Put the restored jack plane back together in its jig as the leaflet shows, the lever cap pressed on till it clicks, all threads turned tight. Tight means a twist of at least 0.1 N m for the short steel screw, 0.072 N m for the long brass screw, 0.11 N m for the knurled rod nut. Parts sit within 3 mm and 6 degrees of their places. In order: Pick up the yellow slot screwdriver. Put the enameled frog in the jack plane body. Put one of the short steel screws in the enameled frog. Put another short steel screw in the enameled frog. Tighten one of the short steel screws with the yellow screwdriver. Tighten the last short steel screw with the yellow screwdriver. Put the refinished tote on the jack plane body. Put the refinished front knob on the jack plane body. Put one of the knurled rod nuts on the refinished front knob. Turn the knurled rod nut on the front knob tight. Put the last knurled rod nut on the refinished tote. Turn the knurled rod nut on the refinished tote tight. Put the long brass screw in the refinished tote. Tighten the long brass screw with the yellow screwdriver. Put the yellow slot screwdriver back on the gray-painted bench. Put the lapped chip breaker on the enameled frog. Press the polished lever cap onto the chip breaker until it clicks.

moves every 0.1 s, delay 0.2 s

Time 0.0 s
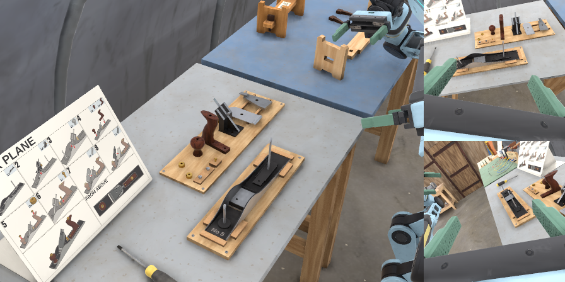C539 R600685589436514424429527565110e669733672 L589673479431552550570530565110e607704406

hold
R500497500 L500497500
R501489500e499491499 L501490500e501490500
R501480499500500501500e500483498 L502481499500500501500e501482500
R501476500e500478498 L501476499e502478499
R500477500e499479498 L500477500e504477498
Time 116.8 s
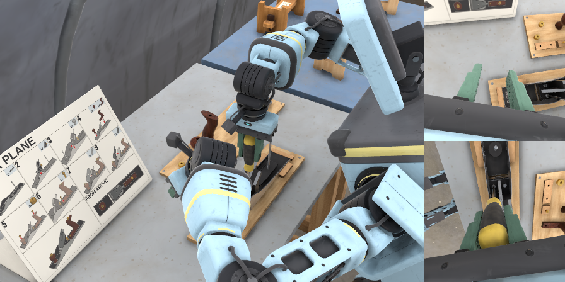C539 R523713492500600501416500554030e568663554 L481714468465582546579499562038e511676367

R500500500500553500500
R499500500500549500500
R500497500
R500495500501498501500
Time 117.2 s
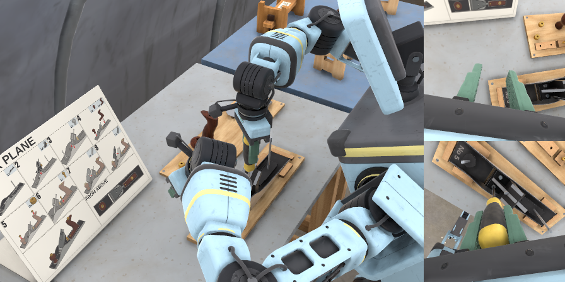C539 R523713492501600500481500598030e569660554 L481714468465582546579499562038e511676367

R500495500501470501500
R500498500500450500500
R499500500500443500500e498508502
R499500501500441500500
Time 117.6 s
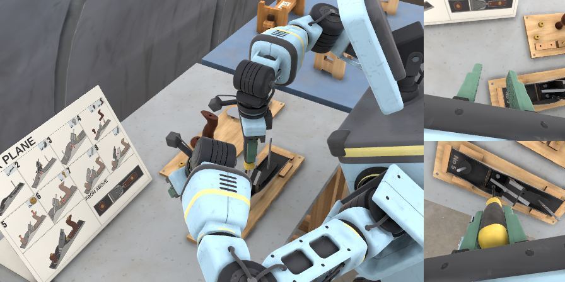C539 R523711492500600501483499598030e570659554 L481714468465582546579499562038e511676367

R500500500500441500500
R500500500500441500500
R500500500500441500500
R500500500500441500500
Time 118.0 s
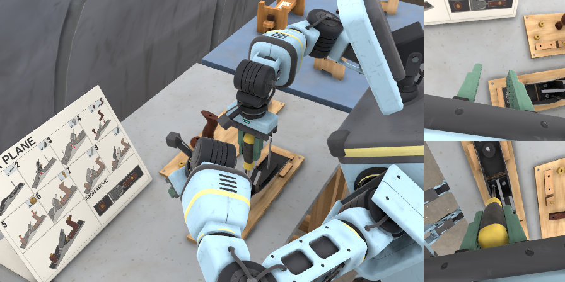C539 R523711492499600501413499550030e568663555 L481714468465582546579499562038e511676367

R500500499501442500500
R500500499501442501500e499505501
R500499499500441500500
R500500500500442500500
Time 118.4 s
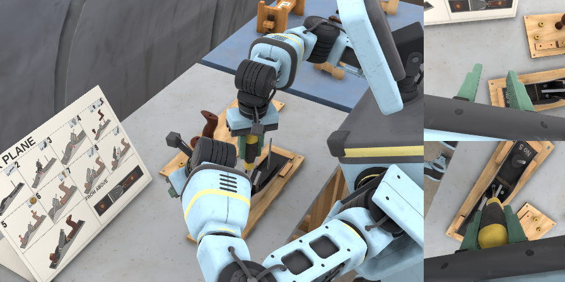C539 R523711492498600500407499463030e567668555 L481714468465582546579499562038e511676367

R500501500500442500500
R500500500500446500500
R500500500501465500500
R500501500
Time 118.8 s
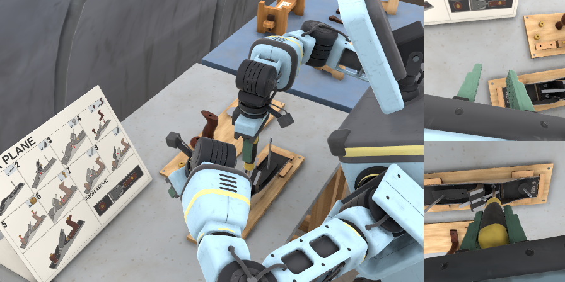C539 R523711492498600499470498405030e567671556 L481714468465582546579499562038e511676367

R500503500500498500500
R500505500
hold
hold
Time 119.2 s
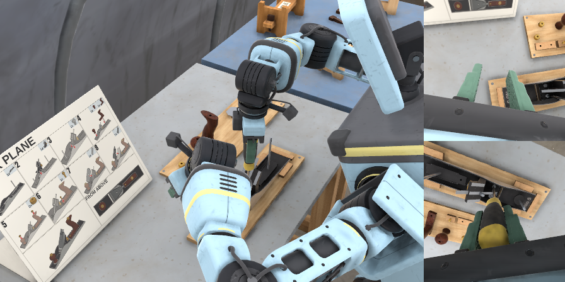C539 R523712492498600499501499400030e566672556 L481714468465582546579499562038e511676367

R500500500
R500497500
hold
R500500499
R500503499
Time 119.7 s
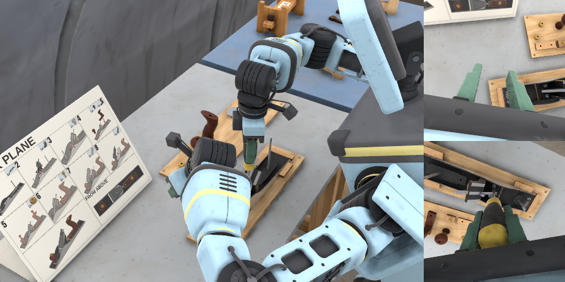C539 R523711492498600499501499400030e566672556 L481714468465582546579499562038e511676367

R500504500
hold
hold
hold
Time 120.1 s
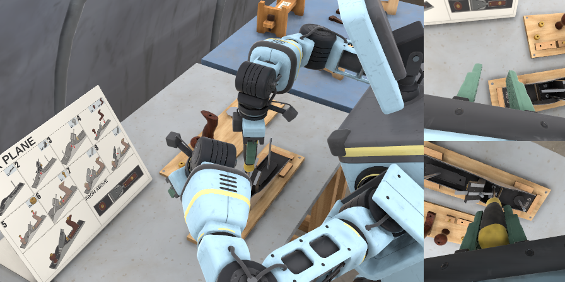C539 R523713492498600499501499400030e566673556 L481714468465582546579499562038e511676367

R500501500500522500500
R500501500500544500500
R500501500500553500500
R500501500500553500500e501491500
R500501501499553500500
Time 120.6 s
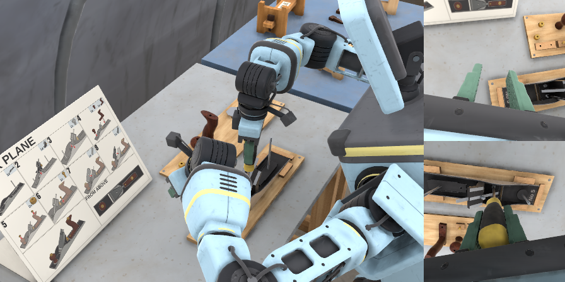C539 R523713492498600499469499405030e566672556 L481714468465582546579499562038e511676367

R500501501499553500500
R500501500500553500500
R500501500500553500500
R500501500500553500500
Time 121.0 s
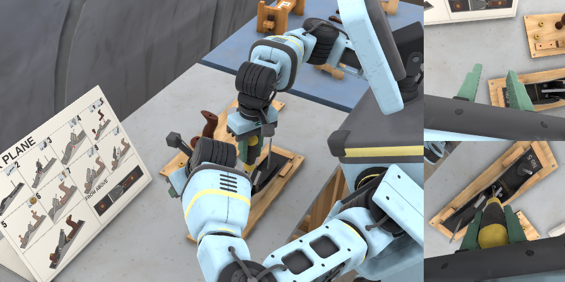C539 R523713492498600500410498457030e567669556 L481714468465582546579499562038e511676367

R500501500500553500500
R500501500500553500500
R500501500500553500500e503490499
R500501500500553500500
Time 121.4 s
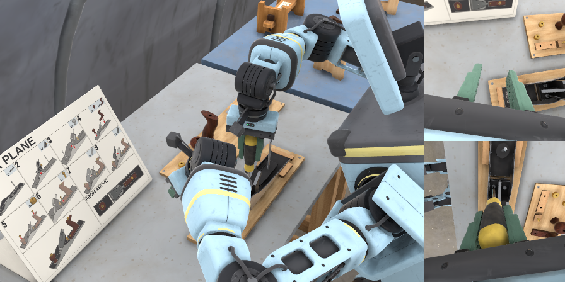C539 R523713492499600501406499535030e568666555 L481714468465582546579499562038e511676367

R500501500500553500500
R500500500500553500500
R500500500500548500500
R500497500500526500500
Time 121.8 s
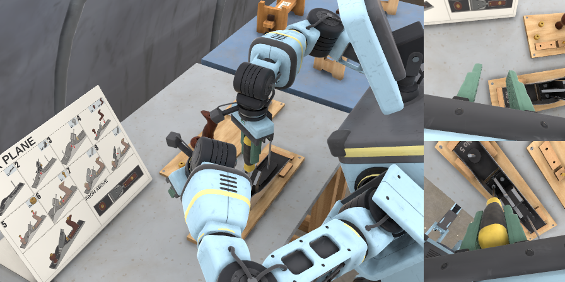C539 R523713492500600501461500592030e569662554 L481714468465582546579499562038e511676367

R500495500500499500500
R499496500500471500500
R499498500500451501500
R500499500500442501500
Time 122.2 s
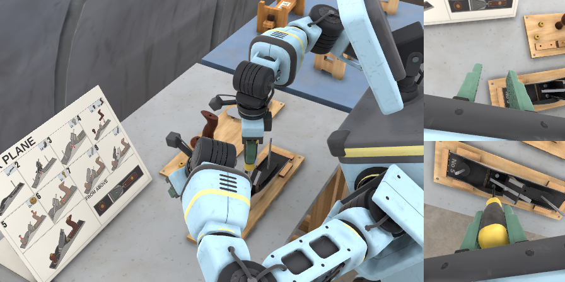C539 R523712492501600500498500600030e569660554 L481714468465582546579499562038e511676367

R500500501501441500500e498507501
R500500500501442500500
R500500499500442500500
R500500500500441500500
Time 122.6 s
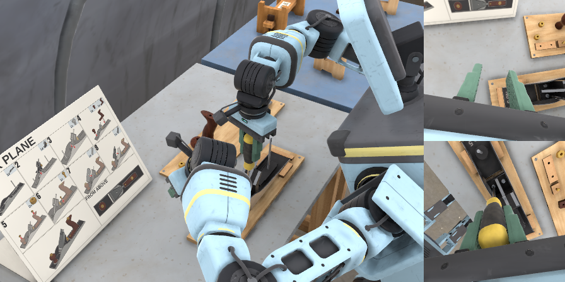C539 R523711492499600501426499567030e568663554 L481714468465582546579499562038e511676367

R499500501500442500500
R499500500500441500500
R500500499500441500500
R500500499501441500500e499504501
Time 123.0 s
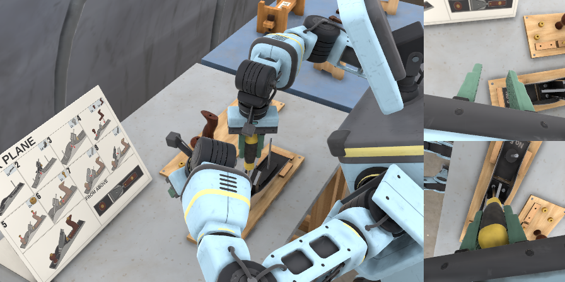C539 R523711492498600500401498485030e567668555 L481714468465582546579499562038e511676367

R500500500501441500500
R500499500500443500500
R500500500500446500500
R500501500500465500500
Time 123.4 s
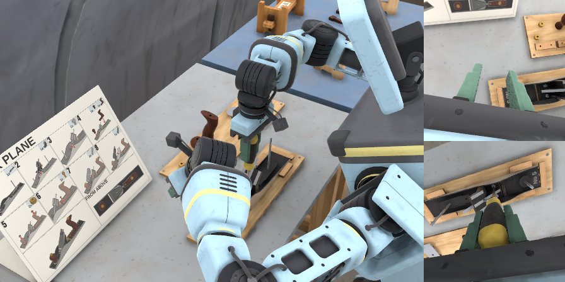C539 R523711492498600500450499413030e567670555 L481714468465582546579499562038e511676367

R501502499500488500500
R500503499500498500500
R500504500
hold
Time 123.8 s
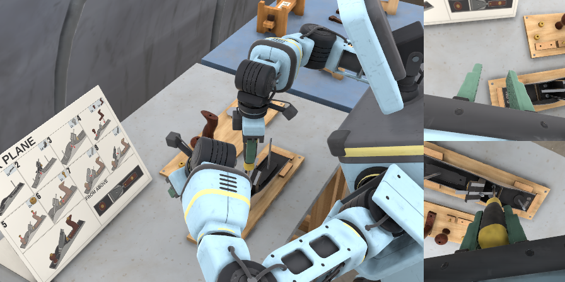C539 R523712492498600498501498400030e566673556 L481714468465582546579499562038e511676367

hold
R500500500
R500497500
hold
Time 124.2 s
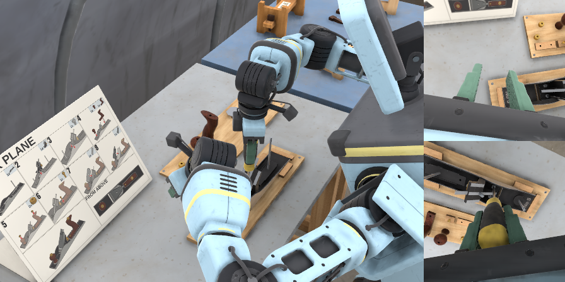C539 R523712492498600498501498400030e566673556 L481714468465582546579499562038e511676367

R500500500
R500503501
R500504501
R500503500
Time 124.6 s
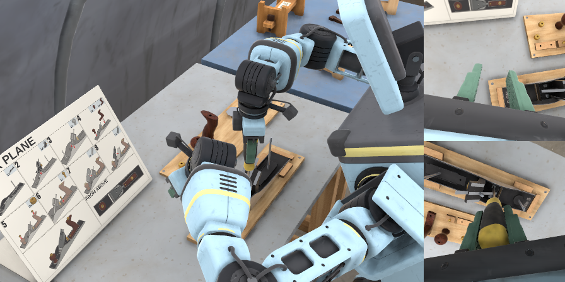C539 R523712492498600498501498400030e566673556 L481714468465582546579499562038e511676367

hold
hold
R499501500500522500500
R499501500500544500500
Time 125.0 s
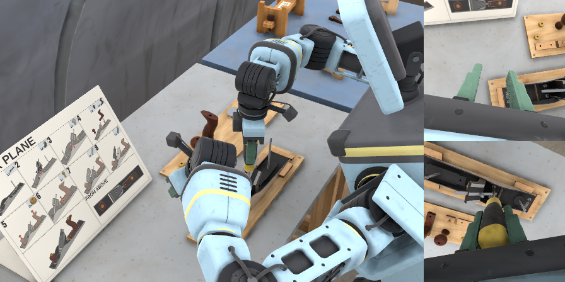C539 R523713492498600498501498400030e566673556 L481714468465582546579499562038e511676367

R500501500500552500500
R500501500500553501500
R500501501500553500500
R499501501500553500500
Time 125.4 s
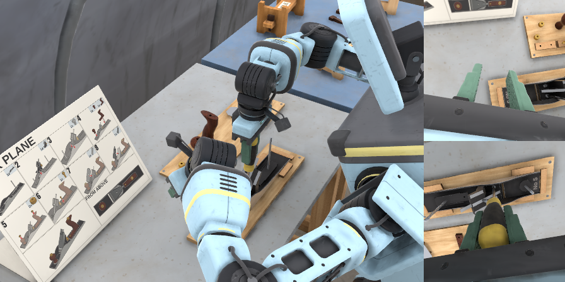C539 R523713492498600500442499419030e566672555 L481714468465582546579499562038e511676367

R500501501500553500500e503491500
R500501500500553501500
R500501500500553501500
R500501500500553500500
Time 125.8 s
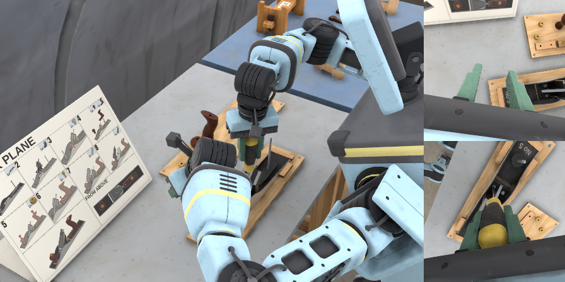C539 R523713492499600500401499486030e567669555 L481714468465582546579499562038e511676367

R499501500500552500500
R500501500500553500500
R500501500500553500500
R500501500500553500500
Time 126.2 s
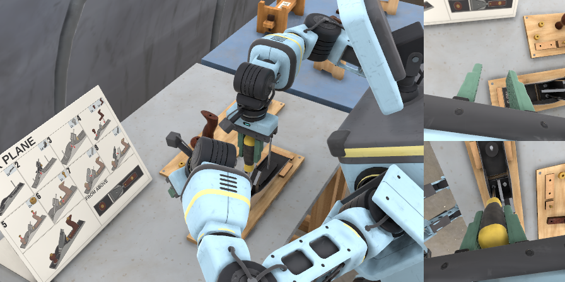C539 R523713492500600501421500561030e568666555 L481714468465582546579499562038e511676367

R500500500500553500500
R500500500500549500500e504488499
R500500500501530500500
R500500500501510500500
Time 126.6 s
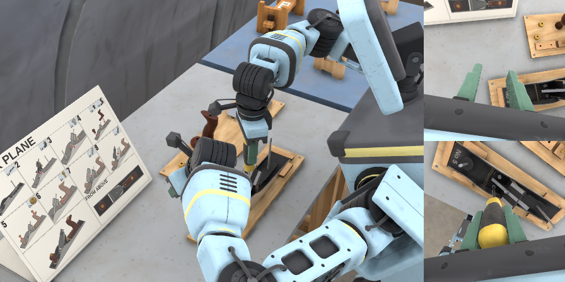C539 R523713492501600500490500599030e569662554 L481714468465582546579499562038e511676367

hold
hold
R500500501500508500500
R500501501500515500500
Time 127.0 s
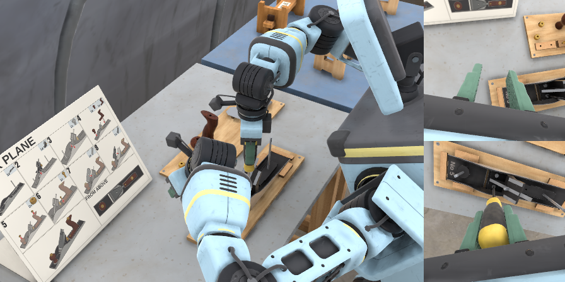C539 R523713492501600500507500600030e569660554 L481714468465582546579499562038e511676367

R500501500501517500500
R500501500501518500500
R500501500501518500500
R500501501501517500500
